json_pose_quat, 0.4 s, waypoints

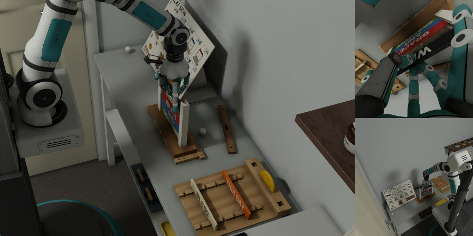R 514 64 208, 0 0 -100, 100 5 0, 4, tips 0 -9 146, 93 -30 144, 6 8 147, -6 8 146, -89 -29 145. Base. Camera 55 -1212 1360, 26 68 -69, 95 -32 4
{"arm": {"position": [0.514, 0.064, 0.208], "rotation": [0.000, 0.687, 0.726, 0.000], "gripper": 0.004, "thumb": [0.000, -0.009, 0.146], "index": [0.093, -0.030, 0.144], "middle": [0.006, 0.008, 0.147], "ring": [-0.006, 0.008, 0.146], "little": [-0.089, -0.029, 0.145]}, "base": [0.000, 0.000, 0.000]}

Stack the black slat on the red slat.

{"arm": {"position": [0.513, 0.063, 0.169], "rotation": [0.001, 0.687, 0.726, 0.001], "gripper": 0.000, "thumb": [0.000, 0.007, 0.136], "middle": [-0.002, -0.005, 0.138], "ring": [0.002, -0.004, 0.137]}}
